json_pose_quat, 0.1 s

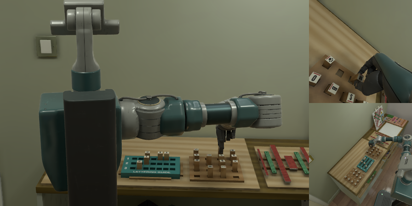R 494 -519 64, 1 0 -100, 98 -21 1, 5, tips 15 31 124, 16 59 125, 6 44 69, -10 40 61, -21 39 56. Base. Camera -1240 45 830, 94 -17 -31, -17 -98 0
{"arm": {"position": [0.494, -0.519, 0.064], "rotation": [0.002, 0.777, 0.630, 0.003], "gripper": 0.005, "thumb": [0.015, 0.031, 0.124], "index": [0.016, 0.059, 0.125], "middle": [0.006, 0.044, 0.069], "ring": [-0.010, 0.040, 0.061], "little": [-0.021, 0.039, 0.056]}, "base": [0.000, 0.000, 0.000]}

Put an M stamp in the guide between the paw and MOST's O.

{"arm": {"position": [0.494, -0.514, 0.100], "rotation": [0.001, 0.814, 0.581, 0.003], "gripper": 0.000, "thumb": [0.016, 0.045, 0.120], "index": [0.018, 0.046, 0.120], "middle": [0.006, 0.044, 0.067], "ring": [-0.010, 0.041, 0.059], "little": [-0.021, 0.039, 0.054]}}
